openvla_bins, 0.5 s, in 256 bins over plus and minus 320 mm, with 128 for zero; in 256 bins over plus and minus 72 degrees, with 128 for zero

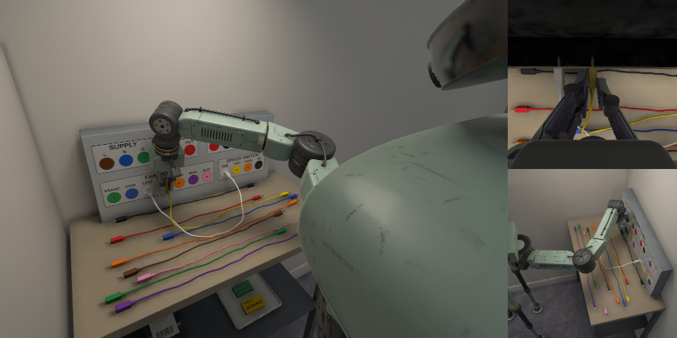R -267 53 805, -23 72 66, 84 -20 50, 12. Base. Camera 529, 7 -89 -46

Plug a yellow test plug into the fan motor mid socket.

128 128 128 128 128 128 59 128 128 128
